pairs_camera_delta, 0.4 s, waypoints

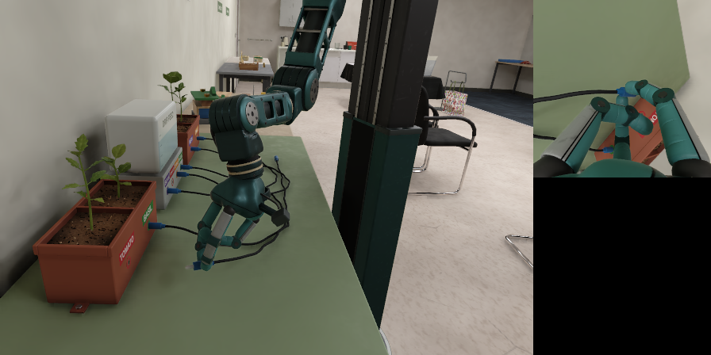R -95 139 628, -43 90 -1, -83 -40 -39, 21, tips 0 29 107, 12 7 154, -12 7 154. Base. Camera 434, 5 -93 -37

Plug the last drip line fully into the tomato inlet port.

position x=-79 y=+9 z=+5 rotation rx=-3.5 ry=+16.6 rz=+6.1 grip=-15 thumb thumb_x=+0 thumb_y=+0 thumb_z=+0 index index_x=-12 index_y=-8 index_z=-7 middle middle_x=+13 middle_y=-7 middle_z=-7
